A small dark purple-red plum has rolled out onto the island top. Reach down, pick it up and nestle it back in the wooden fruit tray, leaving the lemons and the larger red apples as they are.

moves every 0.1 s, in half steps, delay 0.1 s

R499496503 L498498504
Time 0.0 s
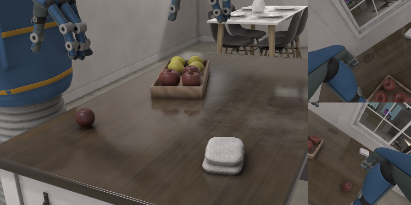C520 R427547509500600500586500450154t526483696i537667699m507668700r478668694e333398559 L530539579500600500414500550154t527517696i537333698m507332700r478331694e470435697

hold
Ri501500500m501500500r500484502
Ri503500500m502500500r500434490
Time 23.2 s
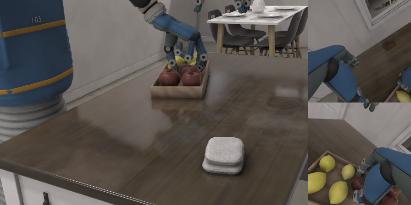C520 R521590599503600499596497472047t527538698i542610700m511610699r481569590e408454571 L558539627500600500414500550154t527517696i537333698m507332700r478331694e475442737

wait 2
Rt501507498i499495499m500497499
Rt500502500i500498500m500499500
Rt500499500i500501500m500501500
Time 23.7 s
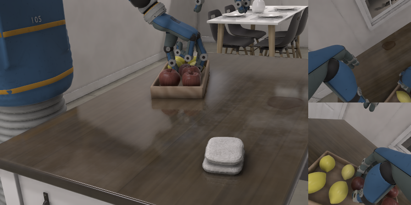C520 R521591599503600499596497472047t527537698i542610700m511610699r481569590e408454571 L558539627500600500414500550154t527517696i537333698m507332700r478331694e476442737

Rt500498500i500502500m500502500
Rt500497500i500504500m500504500
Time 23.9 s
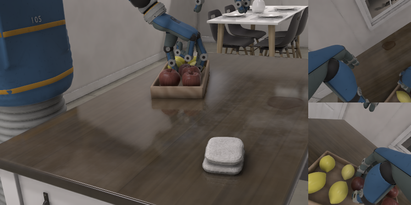C520 R521590599503600499596497472050t527535698i542612700m511611699r481569590e408454570 L558539627500600500414500550154t527517696i537333698m507332700r478331694e476442737

Rt500496500i500504500m500505500
Rt500496500i500505500m500505500r500497507
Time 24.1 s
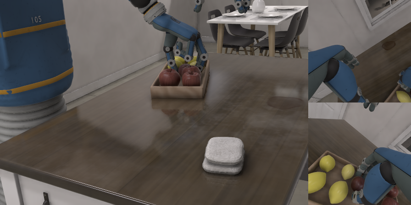C520 R521591598503600499596497472055t527533698i542614700m511614699r481569590e408454570 L558539627500600500414500550154t527517696i537333698m507332700r478331694e475442737

Rt500498500r500495510
Rr500497512
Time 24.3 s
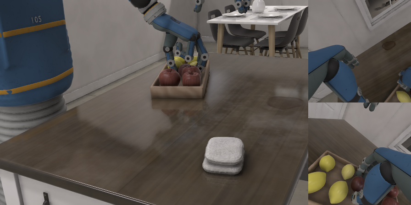C520 R521591598503600499596497472060t527531698i542617700m511617699r482566596e408454570 L558539627500600500414500550154t527517696i537333698m507332700r478331694e475442737

Rr500499509
Rt500501500r500500506
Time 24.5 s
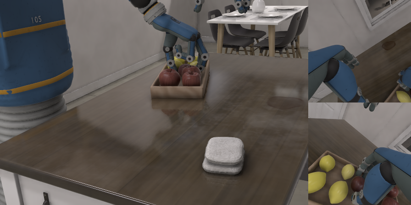C520 R521591598503600499596497472060t527531698i542618700m511617699r482565603e408454570 L558539627500600500414500550154t527517696i537333698m507332700r478331694e475442737

R496486500
R496474500r500500502
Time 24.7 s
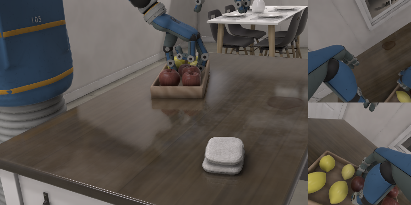C520 R521591599503600499596497472059t527532698i542618700m511617699r482565605e408454570 L558539627500600500414500550154t527517696i537333698m507332700r478331694e475442737

R496456500
R496438500
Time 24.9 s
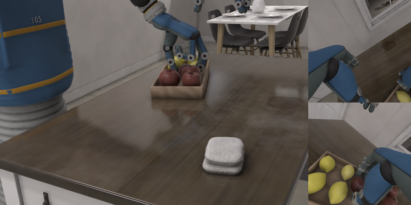C520 R521587599503600499596496472059t527532698i542618700m511617699r482565606e407453570 L558539627500600500414500550154t527517696i537333698m507332700r478331694e475442737

R496418500
R493400500t500496500i500503500m500504500
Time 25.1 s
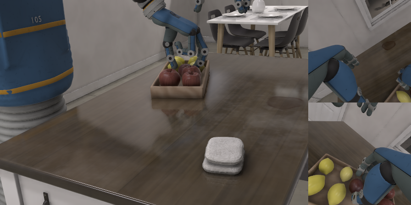C520 R521583599504600499596496472059t527532698i542618700m511617699r482565606e406450570 L558539627500600500414500550154t527517696i537333698m507332700r478331694e475442737

R480386498t500490500i500510500m500510500
R461380498
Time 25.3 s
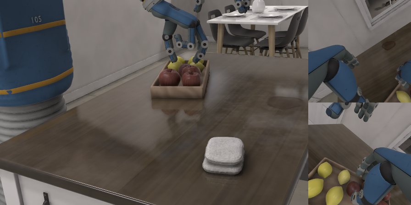C520 R521575599504600499596496471067t527528698i542622700m511622699r482565606e403445569 L558539627500600500414500550154t527517696i537333698m507332700r478331694e475442737

R434386497m500506500
R411400497e437424478
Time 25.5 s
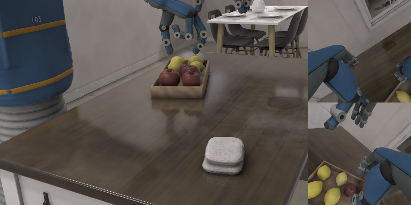C520 R518566599504600499596496472078t527523698i542627700m511627700r482565606e398439567 L558539627500600500414500550154t527517696i537333698m507332700r478331694e476442737

R399420498t500499500
R402440498
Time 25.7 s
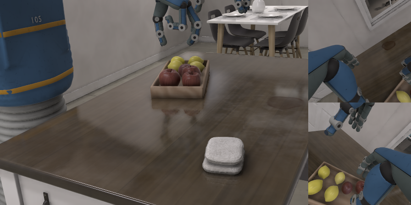C520 R510559598505600499596495472079t527523698i542627700m511627700r482565606e392431566 L558539627500600500414500550154t527517696i537333698m507332700r478331694e476442737

R418456497
R437470497
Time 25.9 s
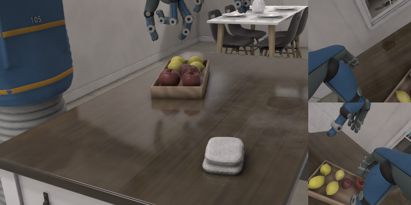C520 R503555599506600499596495472079t527522698i542627700m511627700r482565606e386426566 L558539627500600500414500550154t527517696i537333698m507332700r478331694e476442737

R460482497
hold
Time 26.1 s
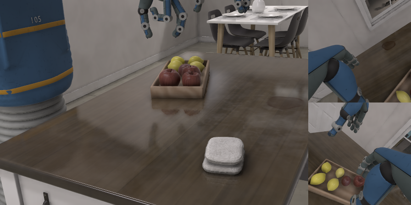C520 R500553598505600499596495472079t527522698i542627700m511627700r482565606e384423565 L558539627500600500414500550154t527517696i537333698m507332700r478331694e476442737

hold
R494496499
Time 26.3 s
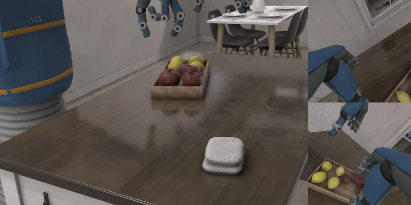C520 R499553598504600499596496472079t527522698i542627700m511628700r482565606e383423564 L558539627500600500414500550154t527517696i537333698m507332700r478331694e476442736

hold
hold
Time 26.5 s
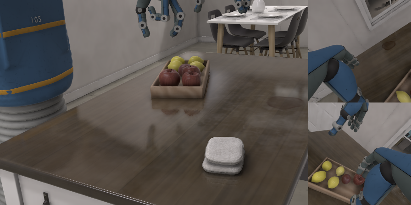C520 R499553598503600499596496472079t527522698i542627700m511628700r482565606e383423564 L558539627500600500414500550154t527517696i537333698m507332700r478331694e476442737

hold
hold
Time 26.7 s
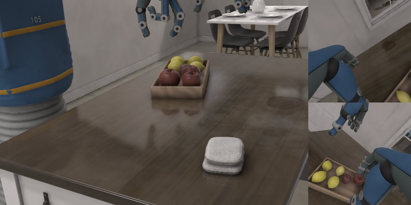C520 R499553598503600499596497472079t527522698i542627700m511628700r482565606e383423564 L558539627500600500414500550154t527517696i537333698m507332700r478331694e476442737

hold
hold
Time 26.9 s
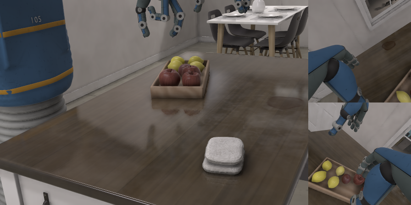C520 R499553598503600499596497472079t527522698i542627700m511628700r482565606e383423564 L558539627500600500414500550154t527517696i537333698m507332700r478331694e476442737

hold
hold
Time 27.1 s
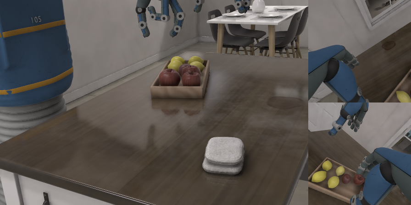C520 R499553598503600499596497472079t527522698i542627700m511628700r482565606e383423564 L558539627500600500414500550154t527517696i537333698m507332700r478331694e476442737

hold
hold
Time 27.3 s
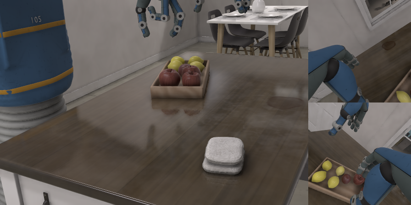C520 R499553598503600499596497472079t527522698i542627700m511628700r482565606e383423564 L558539627500600500414500550154t527517696i537333698m507332700r478331694e476442737

done
